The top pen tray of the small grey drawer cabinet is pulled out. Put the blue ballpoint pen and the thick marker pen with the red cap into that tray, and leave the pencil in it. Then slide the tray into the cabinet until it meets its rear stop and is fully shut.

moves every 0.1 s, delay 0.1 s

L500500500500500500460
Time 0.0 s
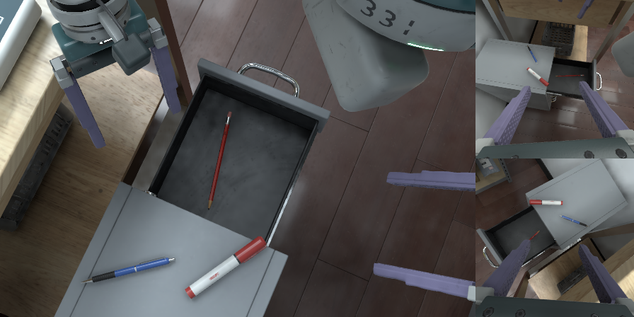C579 R475654291510590457413488453080e447603368 L540644264432571517517492598080e625632268

L495502499500501501460
L486506497500503503460
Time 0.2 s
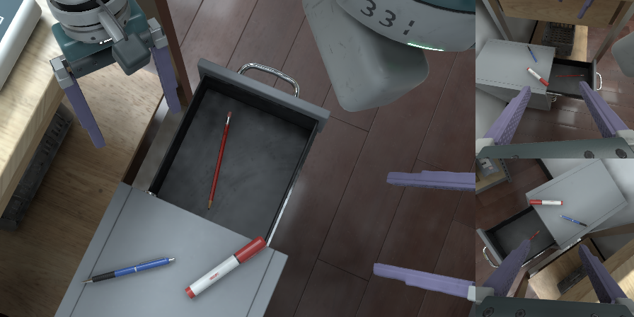C579 R475654291510590457413488453080e447603368 L540644264431571518517492598080e625632267

L472513495500506507500
L458520492499508510500
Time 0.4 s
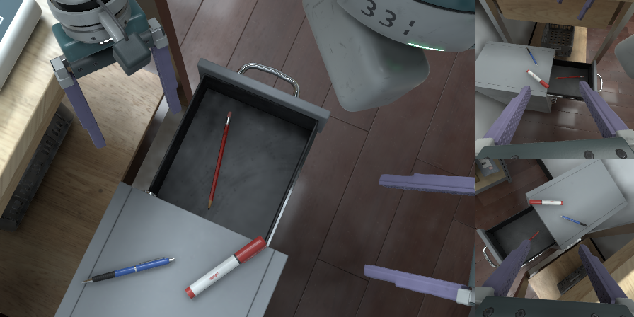C579 R475654291510590457413488453080e447603368 L535646263430568520521493597071e621635267

L448526491499508512466
L445529491500506512500
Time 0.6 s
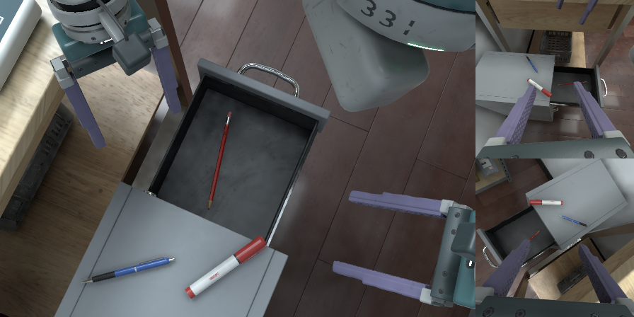C579 R475654291510590457413488453080e447603368 L526651261426563524527495596053e614639267

L445532492500504511500
L446534493500502509500
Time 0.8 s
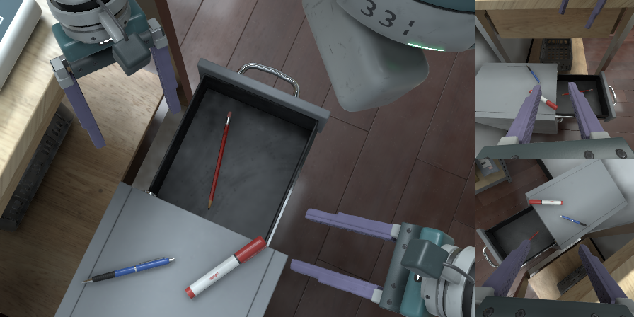C579 R475654291510590457413488453080e447603368 L515657259423557528531496595038e607643268

L446535494500499508500
L447536494500496507500
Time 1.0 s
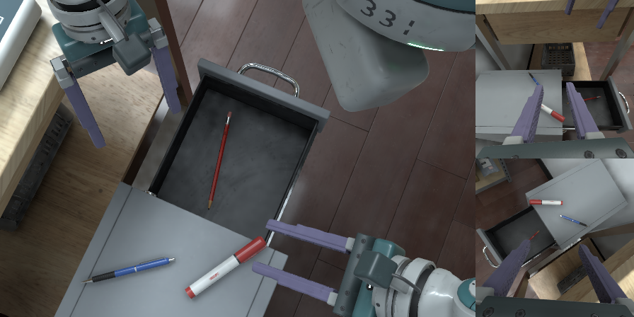C579 R475654291510590457413487453080e447603368 L505663258420553528532498595037e599646269

L448539495499492505500
L450541496499489503500
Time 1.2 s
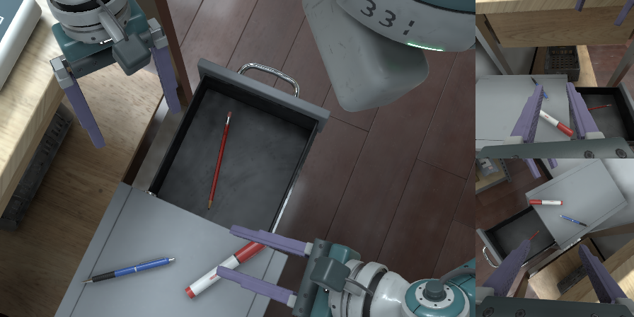C579 R475654291510590457413487453080e447603368 L495671257417550525528499596037e591648272

L453541496499485501500
L456540496499481499500
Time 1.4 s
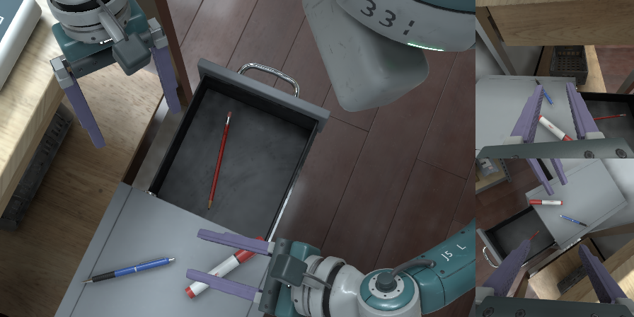C579 R475654291510590457413488453080e447603368 L486678256415549518521499598037e584649275

L462537496499478497500
L470531496499477496500
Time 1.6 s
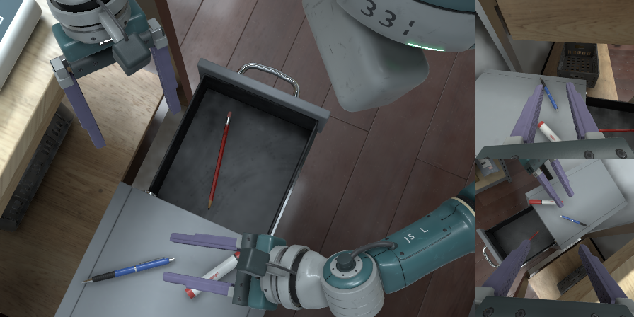C579 R475654291510590457413488453080e447603368 L478686256414550507507499600037e578650279

L478525496499478495500e476505527
L484518496500479495500
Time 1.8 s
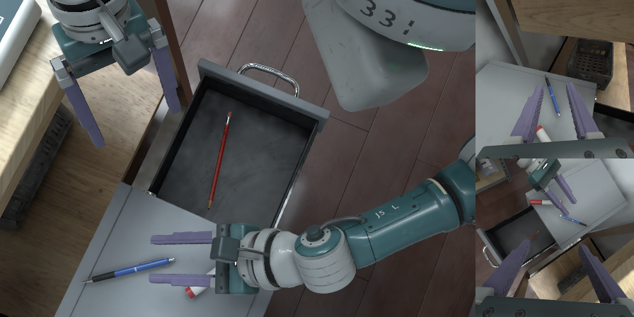C579 R475654291510590457413488453080e447603368 L474691255415553494493500600037e573651283

L490512497500482495500
L495507497500486496500
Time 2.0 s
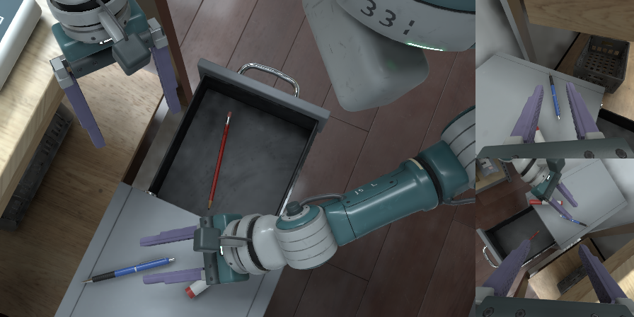C579 R475654291510590457413488453080e447603368 L471693255418556485481500598037e569651288

L499504498500492498500
Le499500501
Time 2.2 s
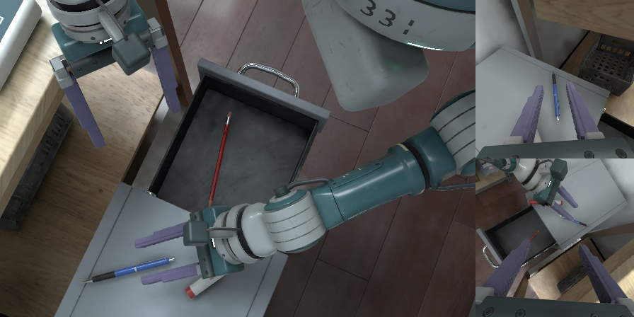C579 R475654291510590457413488453080e447603368 L471694254421557480475500597037e568652290

hold
hold
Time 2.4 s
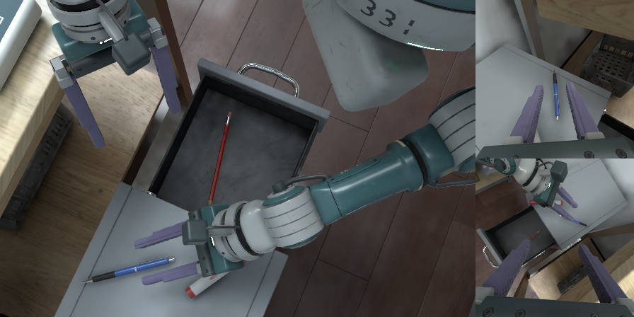C579 R475654291510590457413488453080e447603368 L471694254421557479475500597037e568652290

hold
L500500500
Le502499492
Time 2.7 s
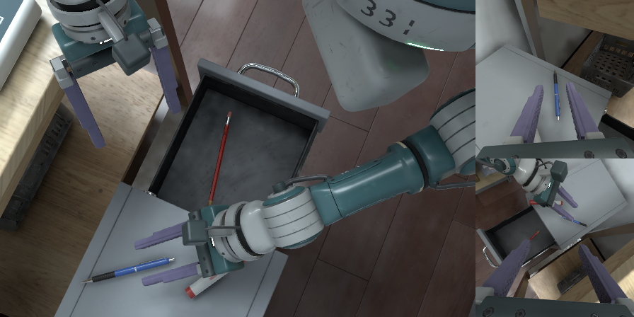C579 R475654291510590457413488453080e447603368 L471694254421557479475500597037e568652290

Le505496486
Le506494482
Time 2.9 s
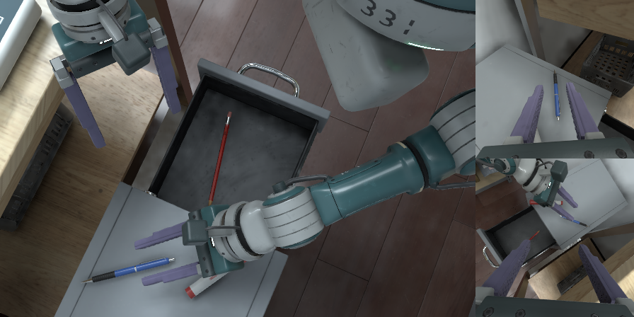C579 R475654291511590457413488453080e447603368 L471694254421557479475500597037e569651287

Le505493482
Le504493483
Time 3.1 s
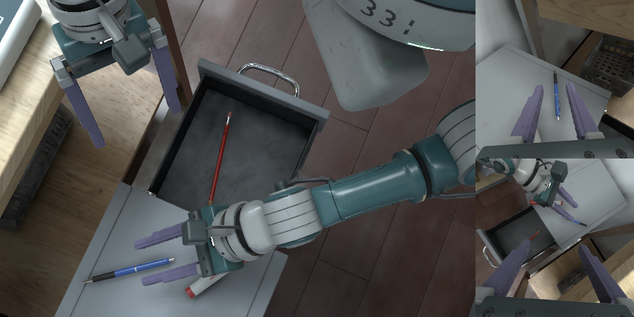C579 R475654291510590457413488453080e447603368 L471694254421557479475500597037e570650284

Le503491483
Le501492486
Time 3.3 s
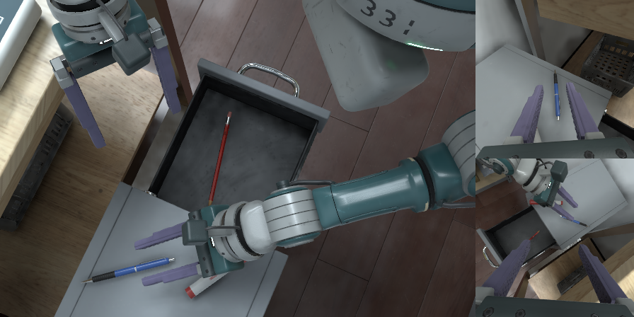C579 R475654291511590457413488453080e447603368 L471694254421557479475500597037e571648281

hold
hold
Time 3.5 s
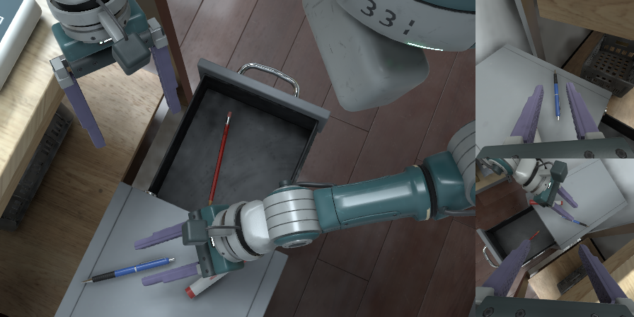C579 R475654291510590457413488453080e447603368 L471694254421557479475500597037e571647279

hold
L500500499
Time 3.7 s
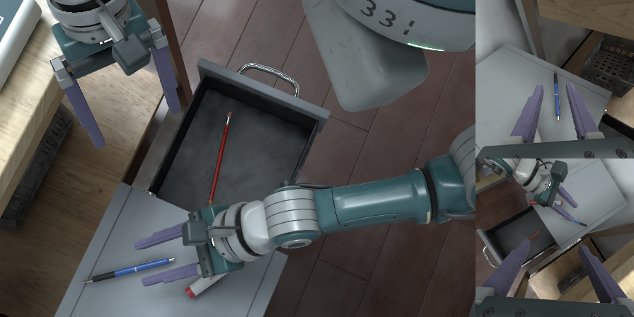C579 R475654291511590457413488453080e447603368 L471694255421557479475500597037e571647279

R500505500e500505500 L500505499e500505499
R500514500e500514500 L500514500e500513499
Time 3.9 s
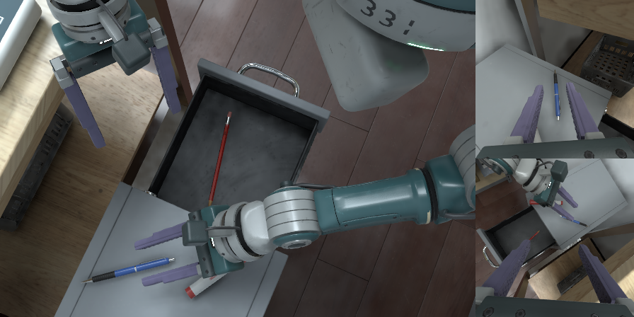C579 R475654291510590457413488453080e447603368 L471695254421557479475500597037e571647279

R500522500e500521500 L500522501e500521500
R500525500e500524500 L500525500e499524501
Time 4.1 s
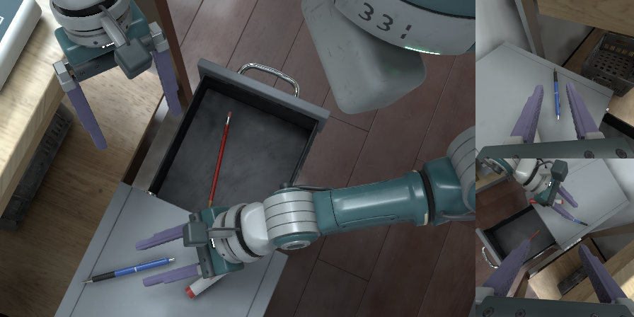C579 R475658291511590457413488453080e447607368 L471699254421557479475500597037e571651279

R500524500e500524500 L500524500e500524501
R500518500e500520500 L500519500e500521499
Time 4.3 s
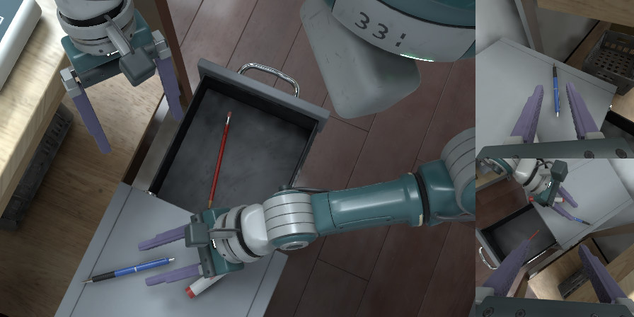C579 R475663291510590457413488453080e447612368 L471704254421557479475500597037e571656279

hold
hold
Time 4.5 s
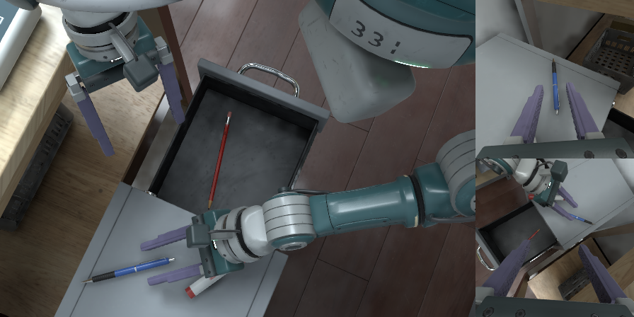C579 R475666291511590457413488453080e447615368 L471706254421557479475500597037e571659279

R500500500
R500501500
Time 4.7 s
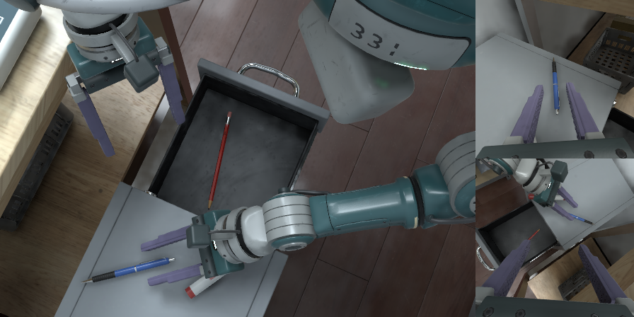C579 R475665291510590457413488453080e447614368 L471706254421557479475500597037e571659279

hold
hold
L499502501500501500500
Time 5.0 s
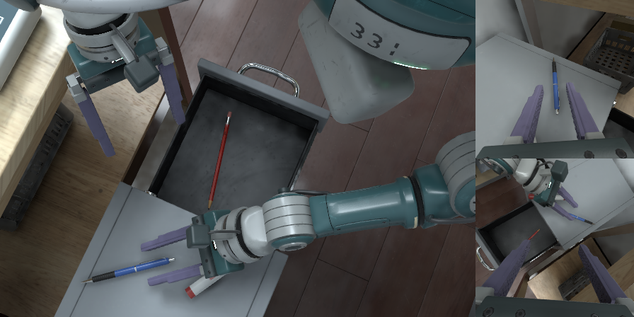C579 R475666291511590457413488453080e447614368 L471706254421557479475500597037e571659279

L499504501500504500500
L499506501500506500500
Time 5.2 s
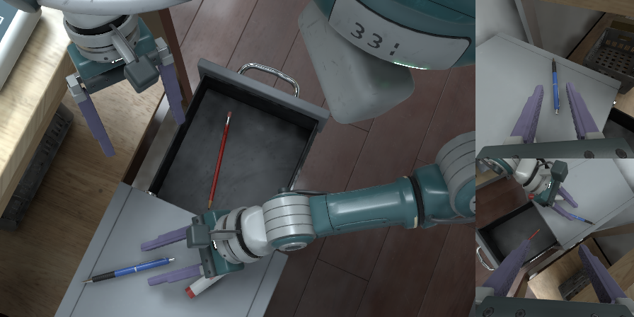C579 R475666291510590457413488453080e447614368 L471706255420557480476500597037e571658278

L500506499500506500500
L500506501500507499500
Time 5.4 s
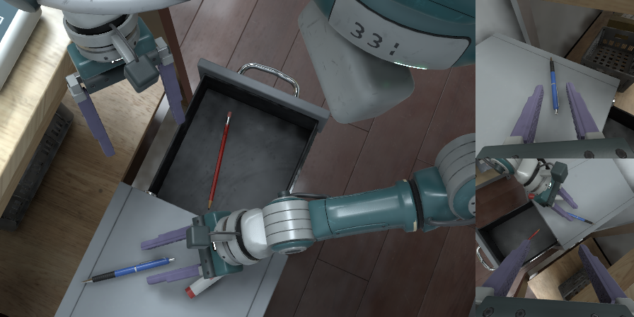C579 R475666291510590457413488453080e447614368 L470708255420557484480500598037e570656277

L499506501500507499500
L499507502501507500500
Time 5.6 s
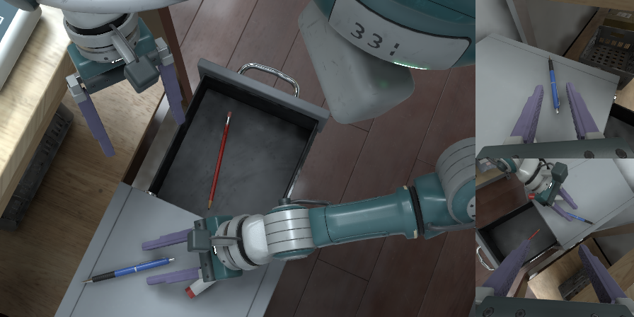C579 R475666291510590457413488453080e447614368 L470709255419558487484500599037e569654275

L499506501501506500500
L500505499500504500500
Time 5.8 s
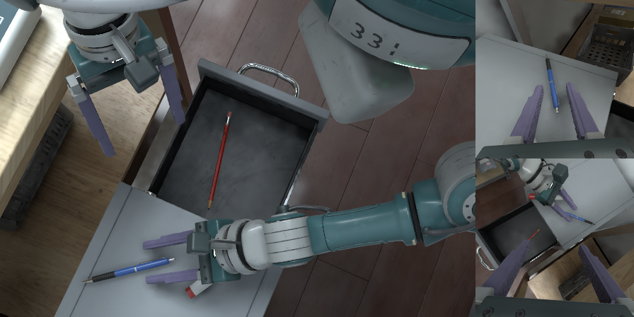C579 R475666291510590457413488453080e447614368 L470710255419558491489500599037e567652274

L500505499
L500506500
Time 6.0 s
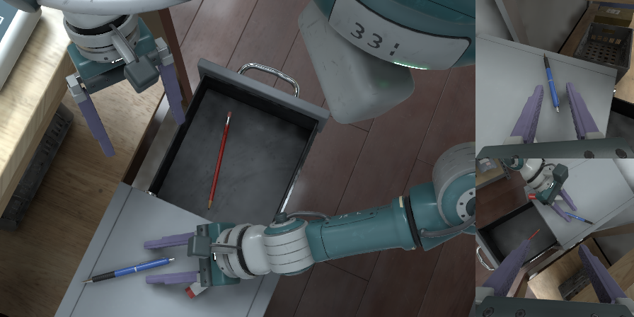C579 R475666291510590457413488453080e447614368 L470711255419558493491500600037e566652275

L500506501
L500505500
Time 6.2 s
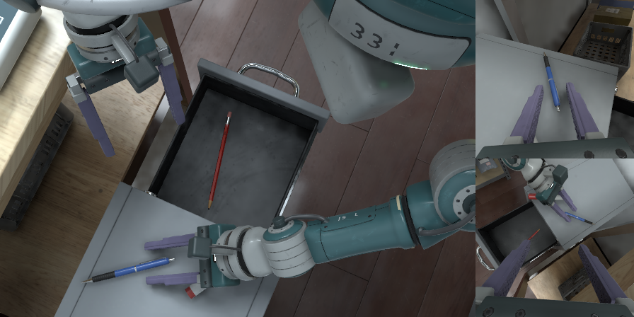C579 R475666291510590457413488453080e447614368 L470712255419558493491500600037e566652276

L500505500
L500504500
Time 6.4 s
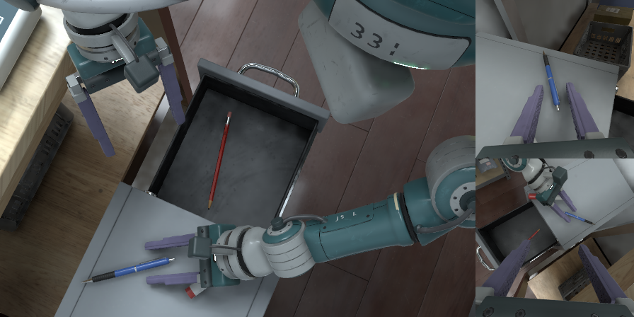C579 R475666291510590457413488453080e447614368 L470713255419558493491500600037e565652277

L500500500
hold
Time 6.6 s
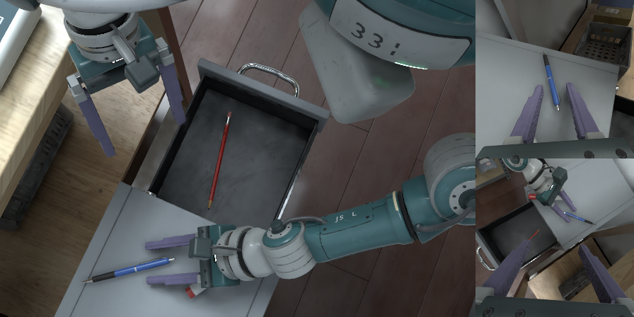C579 R475666291511590457413488453080e447614368 L470713255418557493491500600037e565653277

hold
L500500500500500500500
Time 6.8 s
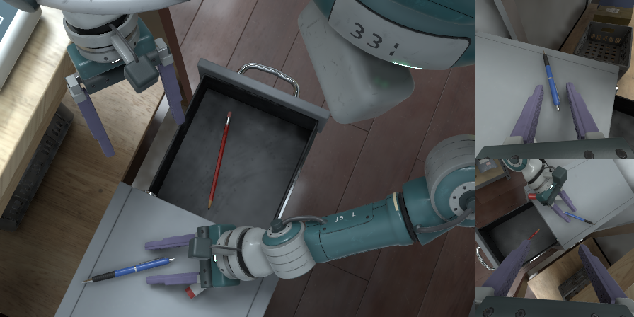C579 R475666291510590457413488453080e447614368 L470713255419558493491500600037e565652276

L500500500
hold
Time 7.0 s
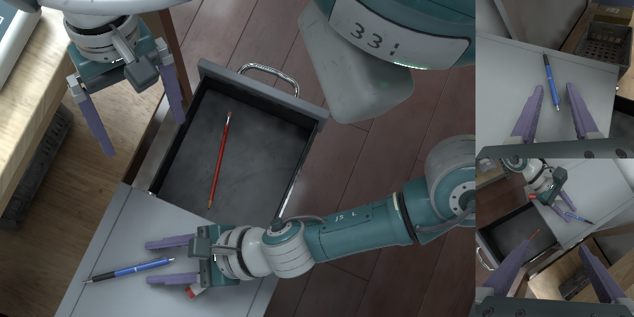C579 R475666291511590457413488453080e447614368 L470713255419558493491500600037e565652276

hold
hold
L500499500500500500463
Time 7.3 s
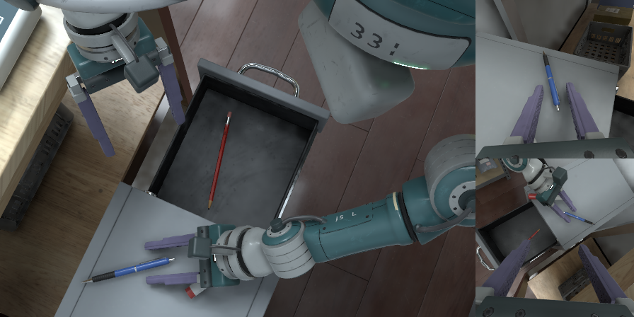C579 R475666291510590457413488453080e447614368 L470713255419558493491500600037e565652276

hold
hold
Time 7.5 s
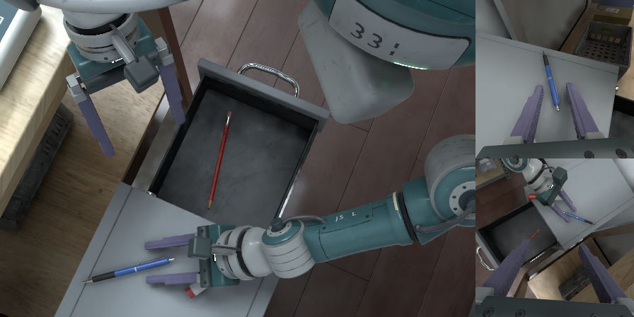C579 R475666291510590457413488453080e447614368 L470713255419558493491500600035e565652276

hold
hold
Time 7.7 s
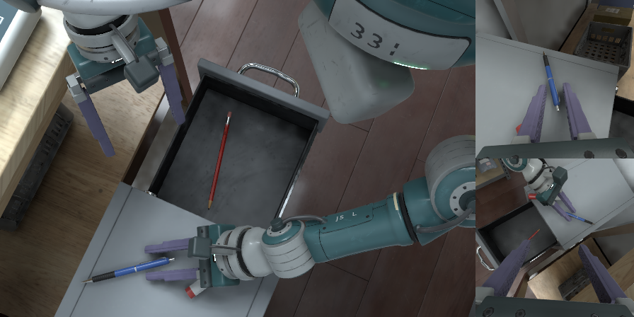C579 R475666291510590457413488453080e447614368 L470713255419558493491500600017e565652276

hold
hold
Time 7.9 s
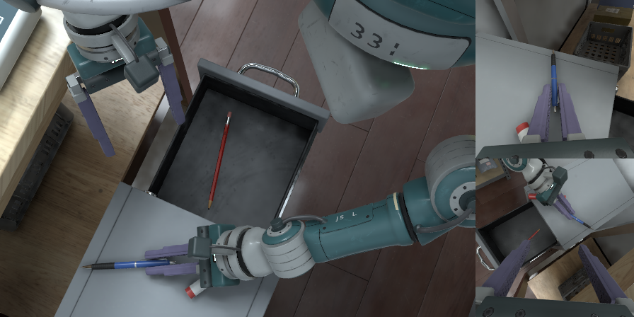C579 R475666291510590457413488453080e447614368 L470713255418558493491500600011e565652276

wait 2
L500496500500500502500
L500491501500501504500
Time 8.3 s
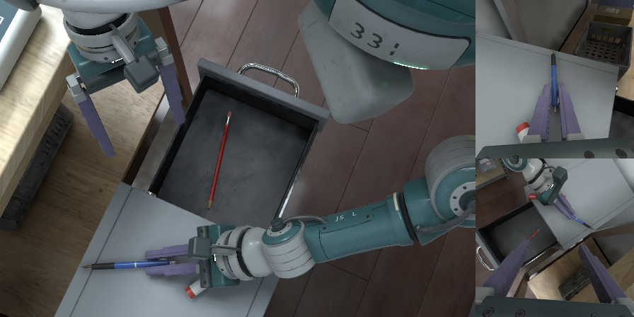C579 R475666291510590457413488453080e447614368 L470712255418557493491500600011e566652276

L503486507500503510500
L507483513499504515500
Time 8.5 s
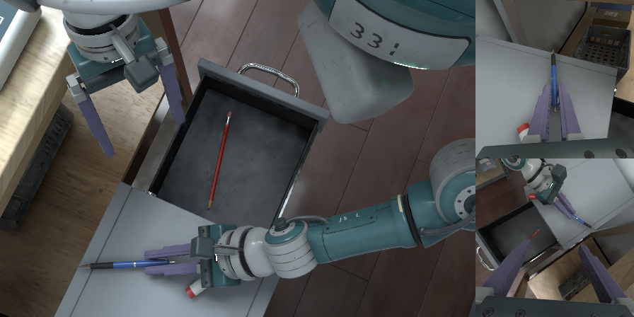C579 R475666291510590457413488453080e447614368 L470710255415553494493500600011e568653275

L512481519500503519500
L515481520500501518500
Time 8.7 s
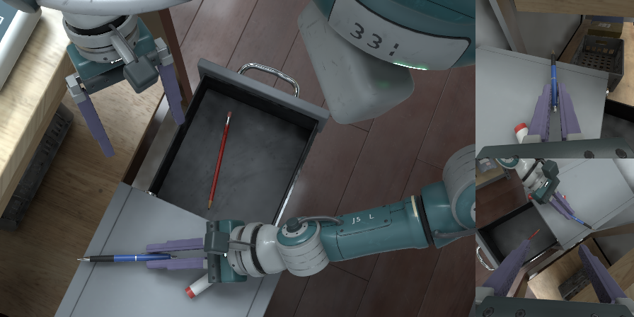C579 R475666291511590457413488453080e447614368 L472707259410543496495499600011e575658276

L517485520501498514500
L516487522501497510500e528504494
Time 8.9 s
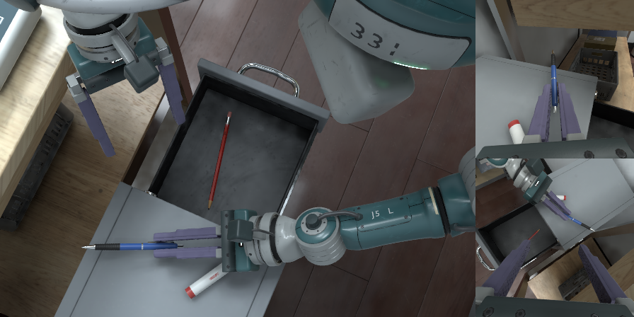C579 R475666291511590457413488453080e447614368 L475704262406534495494499600011e582663278

L514489526502497506500e518486475
L516495525503498500500e509476468
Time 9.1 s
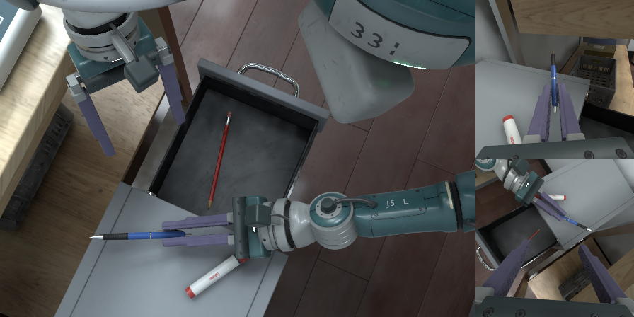C579 R475666291511590457413488453080e447614368 L478701267404529493492497600011e586661275

L519503523503497495500e504478474
L520505525503499492500e501479480
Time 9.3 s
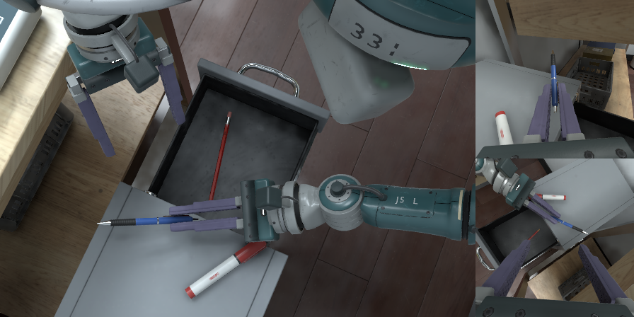C579 R475666291511590457413488453080e447614368 L481701272405531492490496599011e587656269

L522506532502501488500e496476480
L521505530501503486500e492475482
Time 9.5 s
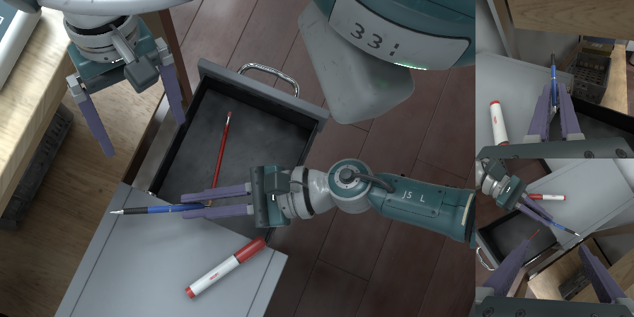C579 R475666291511590457413488453080e447614368 L485702278408538493490495599011e587652265

L514504518500503490500
hold
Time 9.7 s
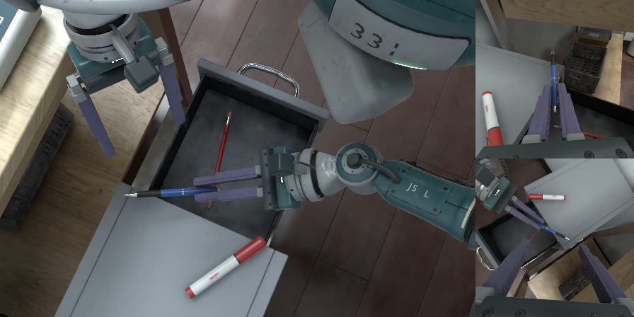C579 R475666291511590457413488453080e447614368 L489703282411545494491496600011e585648263

hold
L499500501
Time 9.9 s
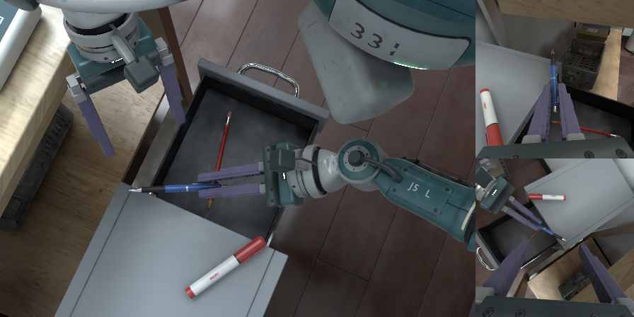C579 R475666291511590457413488453080e447614368 L489703282411546495492495600011e585648263

hold
L504504506500499499500
L511509512501498497500
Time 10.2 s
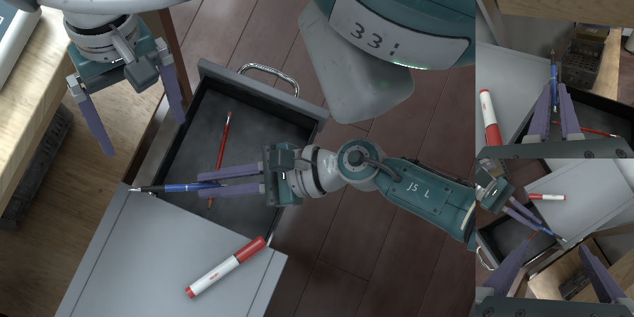C579 R475666291510590457413488453080e447614368 L489703282411546495492495600011e585648263

L523516523501498496500
L534522529502499495500
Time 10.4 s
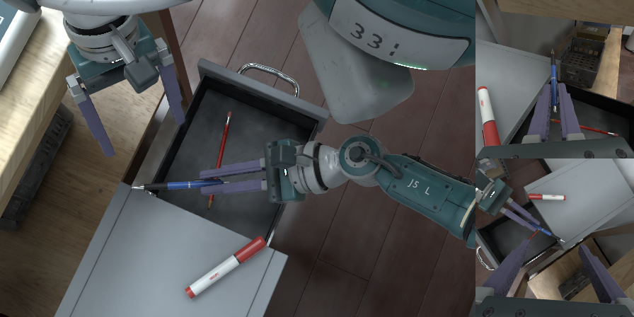C579 R475666291510590457413488453080e447614368 L492705285412548494490495599011e586650264

L543529528503499493500
L544532521503498491500
